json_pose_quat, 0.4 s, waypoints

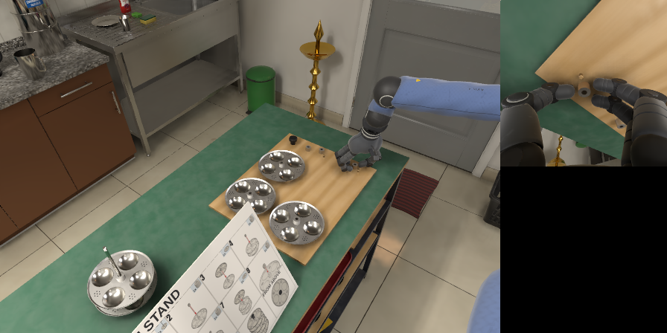R 738 -586 14, 20 -5 -98, 48 88 6, 27, tips 0 -26 159, 15 24 159, -15 24 160. Base. Camera 175 240 894, 62 -40 -68, -58 -81 -4
{"arm": {"position": [0.738, -0.586, 0.014], "rotation": [0.104, 0.247, 0.963, 0.003], "gripper": 0.027, "thumb": [0.000, -0.026, 0.159], "index": [0.015, 0.024, 0.159], "middle": [-0.015, 0.024, 0.160]}, "base": [0.000, 0.000, 0.000]}

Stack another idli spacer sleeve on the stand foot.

{"arm": {"position": [0.738, -0.586, 0.015], "rotation": [0.105, 0.247, 0.963, 0.003], "gripper": 0.018, "thumb": [0.000, -0.021, 0.159], "index": [0.015, 0.020, 0.160], "middle": [-0.015, 0.019, 0.160]}}
